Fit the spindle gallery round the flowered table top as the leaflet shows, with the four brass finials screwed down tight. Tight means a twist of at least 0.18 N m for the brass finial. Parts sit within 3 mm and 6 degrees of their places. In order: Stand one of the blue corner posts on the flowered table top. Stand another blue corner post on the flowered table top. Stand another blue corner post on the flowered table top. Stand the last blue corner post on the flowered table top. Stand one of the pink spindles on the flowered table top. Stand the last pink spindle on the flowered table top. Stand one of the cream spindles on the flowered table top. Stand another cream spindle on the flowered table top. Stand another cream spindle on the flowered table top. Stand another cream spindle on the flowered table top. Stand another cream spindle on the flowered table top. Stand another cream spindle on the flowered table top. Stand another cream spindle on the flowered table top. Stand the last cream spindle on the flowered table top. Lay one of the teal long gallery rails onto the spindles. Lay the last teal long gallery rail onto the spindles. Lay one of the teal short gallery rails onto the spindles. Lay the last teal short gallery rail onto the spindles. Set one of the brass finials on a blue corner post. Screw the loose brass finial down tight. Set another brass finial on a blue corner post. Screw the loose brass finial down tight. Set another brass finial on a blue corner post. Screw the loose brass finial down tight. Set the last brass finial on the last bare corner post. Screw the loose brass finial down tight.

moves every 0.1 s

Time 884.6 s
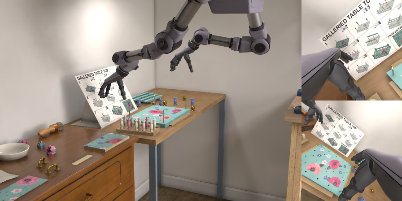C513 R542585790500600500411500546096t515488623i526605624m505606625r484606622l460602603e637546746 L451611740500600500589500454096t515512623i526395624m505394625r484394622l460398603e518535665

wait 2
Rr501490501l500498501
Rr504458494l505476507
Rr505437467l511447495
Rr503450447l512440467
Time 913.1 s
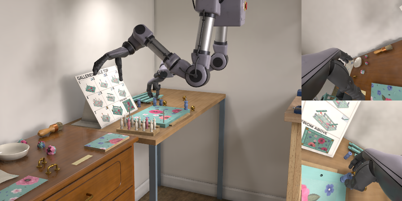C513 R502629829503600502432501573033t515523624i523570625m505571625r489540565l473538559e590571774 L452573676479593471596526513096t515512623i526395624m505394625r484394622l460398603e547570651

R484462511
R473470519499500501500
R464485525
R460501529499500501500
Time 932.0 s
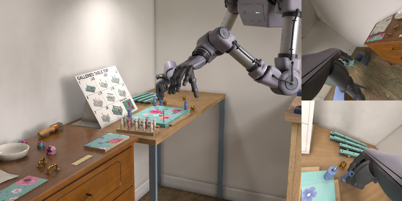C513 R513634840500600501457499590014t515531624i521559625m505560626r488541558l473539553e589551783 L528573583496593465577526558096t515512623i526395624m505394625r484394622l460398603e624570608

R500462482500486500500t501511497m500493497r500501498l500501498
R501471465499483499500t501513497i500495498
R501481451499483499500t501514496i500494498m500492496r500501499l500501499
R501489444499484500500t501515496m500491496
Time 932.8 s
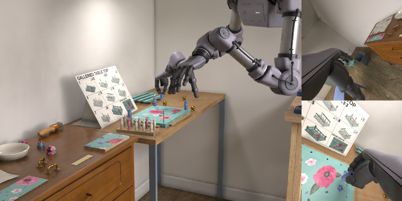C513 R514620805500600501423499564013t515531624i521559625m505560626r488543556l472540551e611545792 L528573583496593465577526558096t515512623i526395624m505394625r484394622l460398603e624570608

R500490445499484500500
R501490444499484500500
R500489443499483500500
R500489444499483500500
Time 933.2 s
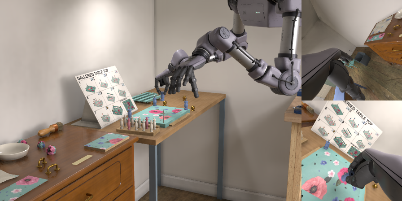C513 R514615779499600500410499543013t515531624i521559625m505560626r488543556l472540551e616551785 L528573583496593465577526558096t515512623i526395624m505394625r484394622l460398603e624570608

R500489445500483500500
R501490445500484499500
R501490444499484499500t500510497i500496499m500493497
R500489443499484500500
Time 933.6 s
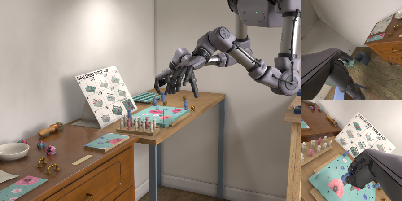C513 R514610757500600500402500521014t515531624i521559625m505560626r488543556l472540551e618561769 L528573583496593465577526558096t515512623i526395624m505394625r484394622l460398603e624570609

R500491446499484500500t500511497
R501498452500484500500t500510497
R501506464500485500500t501511497
R500513480499489500500
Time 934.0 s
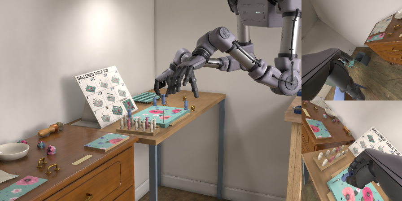C513 R514610739499600501400499500014t515531624i521559625m505560626r488543556l472540551e619568750 L528573583496593465577526558096t515512623i526395624m505394625r484394622l460398603e624570609

R500515492499493500500
R500510499
R501504500500499500500
hold
hold
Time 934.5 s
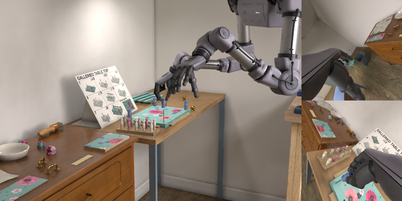C513 R514614738500600500400500495014t515531624i521559625m505560626r488543556l472540551e619568749 L528573583496593465577526558096t515512623i526395624m505394625r484394622l460398603e624570608

hold
R500502500501500500500
R500504499502500501500
R501505499502500501500
R501506499502500501500
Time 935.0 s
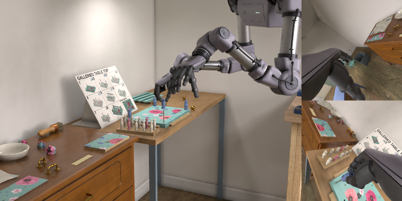C513 R514615738499600502400499495014t515531624i521559625m505560626r488543556l472540551e620568747 L528573583496593465577526558096t515512623i526395624m505394625r484394622l460398603e624570608

R501506500
R500505500
R500505500
R500505500
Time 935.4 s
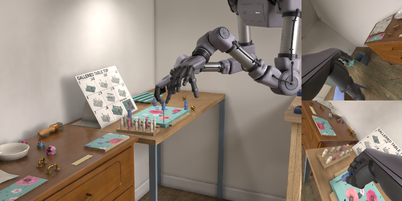C513 R514618738498600503400498495014t515531624i521559625m505560626r488543556l472540551e620568746 L528573583496593465577526558096t515512623i526395624m505394625r484394622l460398603e624570608

R500505500
R500504500
hold
hold
hold
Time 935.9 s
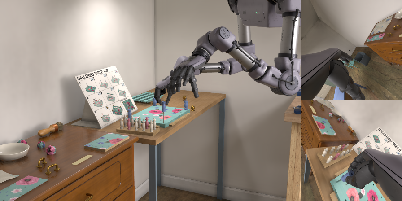C513 R514619738498600503400498495014t515531624i521559625m505560626r488543556l472540551e620568746 L528573583496593465577526558096t515512623i526395624m505394625r484394622l460398603e624570608

R500507500
R500515500
R500523500
R500527500
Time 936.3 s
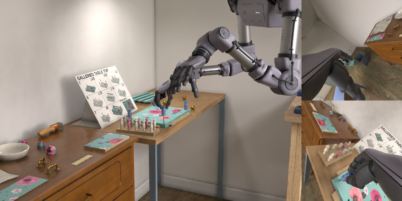C513 R514624738498600503400498495014t515531624i521559625m505560626r488543556l472540551e620569745 L528573583496593465577526558096t515512623i526395624m505394625r484394622l460398603e624570608

R500526500
R500522500
R500516500
R500510500
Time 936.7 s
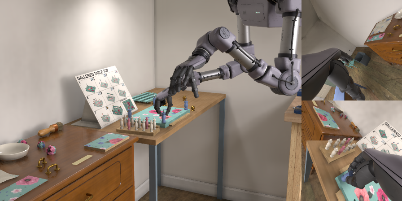C513 R514634738498600503400498495014t515531624i521559625m505560626r488543556l472540551e618569743 L528573583496593465577526558096t515512623i526395624m505394625r484394622l460398603e624570608

hold
R500501500
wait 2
Rt500505499i500498500m500496499
Rt500499500i500499500m500499500
Ri500501500m500501500
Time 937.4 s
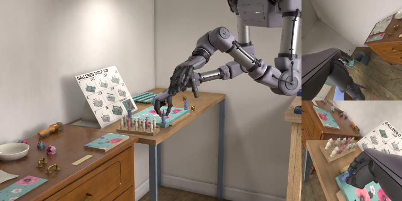C513 R514634738498600503400498495016t515529625i521559626m505560626r488543556l472540551e618569743 L528573583496593465577526558096t515512623i526395624m505394625r484394622l460398603e624570608

hold
Rt500500499i500502500m500501500
R500500500500499500500t500499500i500502500m500501500
Rt500495500i500505500m500506500
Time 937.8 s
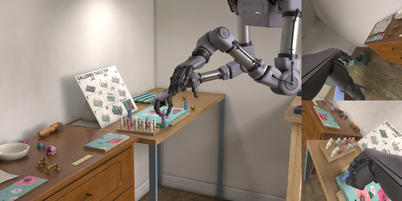C513 R514634738498600503400498495018t515528624i522561626m505562626r488543556l472540551e618569743 L528573583496593465577526558096t515512623i526395624m505394625r484394622l460398603e624570608

R500500500500500500500t500492500i501510500m500510499r500498504l500499504
Rt500494500m500508499r500497506
R500499500t500498500r500497507l500499505
R500495500t500501500r500499506l500499504
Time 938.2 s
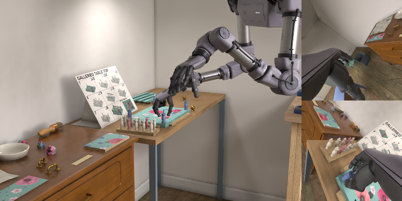C513 R514634738498600503400498495034t515522624i523570626m505571625r489540562l473539555e618569743 L528573583496593465577526558096t515512623i526395624m505394625r484394622l460398603e624570608

R500491500l500499504
R500488500
R500486500r500500501
R500490500
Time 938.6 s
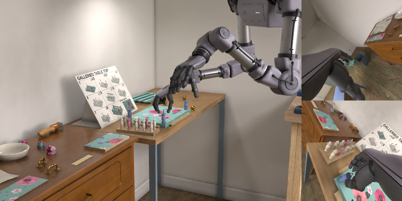C513 R514630738498600503400498495033t515523624i523571626m505571625r489540566l473538559e619569744 L528573583496593465577526558096t515512623i526395624m505394625r484394622l460398603e624570608

hold
hold
hold
R498490499500498500500t500503500i500496499m500497500
R495480497500495500500t500502500i500498499m500499500
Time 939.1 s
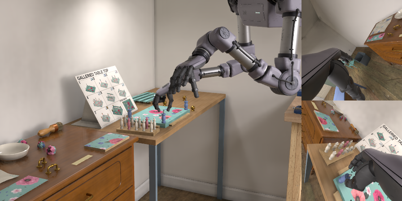C513 R514628737498600503400498494032t515524624i523570626m505570625r489540566l473538559e619569744 L528573583496593465577526558096t515512623i526395624m505394625r484394622l460398603e624570608

R485474488499490500500t500506499i500496499m500498499r500500499l500500499
R474477479499487499500t500502500i500498500m500498500r500501500l500500501
R464487470499486499500i500501500m500499500l500500501
R461500467499488499500t500506499i500498500m500497500r500500499l500500499
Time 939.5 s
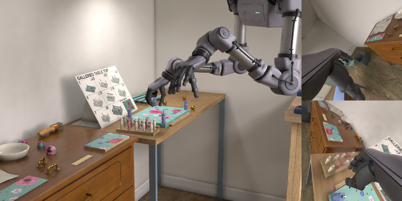C513 R503619728499600502403499476026t515527624i522567625m505568625r489541566l473538560e609570742 L528573583496593465577526558096t515512623i526395624m505394625r484394622l460398603e624570608

R466512470499489499500t500500501i500500501m500499500r500500501l500499500
R472518476499490499500t500502500i500499500r500499500
R482519485499491499500t500497501m500500501r500500501l500500501
R492516493499494500500
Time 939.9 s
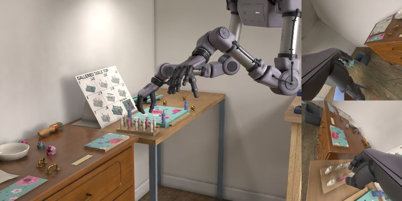C513 R493626720500600500407500463023t515529624i522566625m505567625r489540566l473537560e595571734 L528573583496593465577526558096t515512623i526395624m505394625r484394622l460398603e624570609

R498510498t500498500
R500504500500499500500
hold
hold
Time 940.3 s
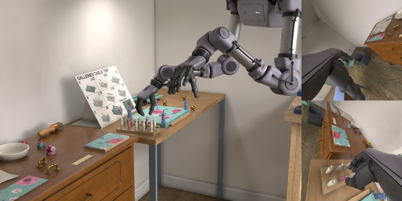C513 R493628719500600500408500461025t515527624i522566625m505566626r489540566l473538560e594571734 L528573583496593465577526558096t515512623i526395624m505394625r484394622l460398603e624570608

R501505500
R501511499
R501516499
R500516500
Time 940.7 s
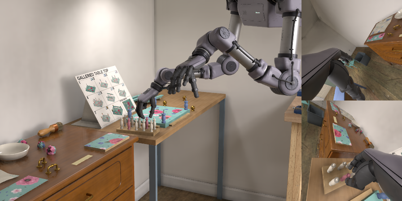C513 R493633719500600500408500461025t515527624i522566625m505566626r489540566l473538560e594571734 L528573583496593465577526558096t515512623i526395624m505394625r484394622l460398603e624570608

R500513500
R500509500
R500505500
hold
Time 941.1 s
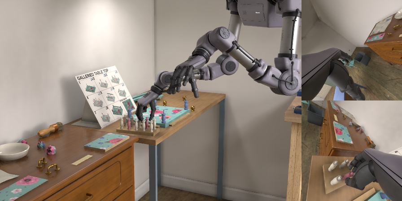C513 R493636719500600500408500462025t515527624i522566625m505566626r489540566l473538560e593570733 L528573583496593465577526558096t515512623i526395624m505394625r484394622l460398603e624570608

hold
R500500500
Rt500502500m500498500
Rt500505500i500497501m500494500
R500500500500499500500t500505500
Rt500505500i500496500m500494500
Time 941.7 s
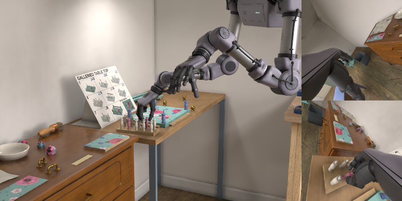C513 R493636719500600500408500461016t515532624i522564626m505561626r489540566l473538560e593570733 L528573583496593465577526558096t515512623i526395624m505394625r484394622l460398603e624570608

R500500500500500500500t500504500i499494500m500494500
Rt500504500i499494500m500494500
Rt500504500i499494500m500494500
Rt500500499i499493499m500500499
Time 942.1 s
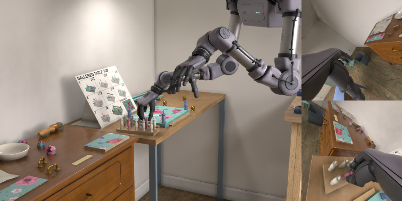C513 R493636719500600500408500461009t515533625i521558626m505556627r489540566l473538560e593570733 L528573583496593465577526558096t515512623i526395624m505394625r484394622l460398603e624570608

Rt500505498i500497499m500497498l500500499
Rt501511496i500497498m500496497r500500497l500500498
Rt501512497l500500497
Rt501510498r500500497
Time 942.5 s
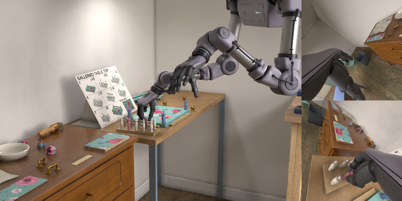C513 R493636719500600500408500461008t515534624i521558625m505556625r489540564l473538557e593570733 L528573583496593465577526558096t515512623i526395624m505394625r484394622l460398603e624570608

Ri500496499r500500497l500500498
Rr500500497l500500498
hold
Ri500495498r500500497l500500498
hold
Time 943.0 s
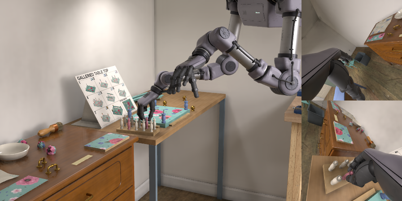C513 R493636719500600500408500461008t515535625i521558626m505556625r489540560l473538555e593570733 L528573583496593465577526558096t515512623i526395624m505394625r484394622l460398603e624570608

R500499500t501509497i500495498m500495498r500501497l500501498
R500490500l500501498
R500481503r500501498l500501498
R498477517r500501499
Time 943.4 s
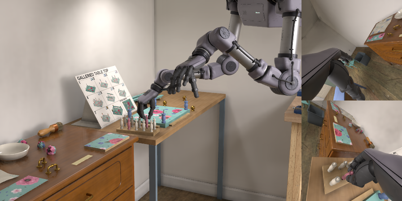C513 R493633719500600500408500461008t515535624i521558625m505556625r488541557l473539553e594571734 L528573583496593465577526558096t515512623i526395624m505394625r484394622l460398603e624570608

R497479533
R495485547t501510497r500501499l500501499
R495493553
R495498554
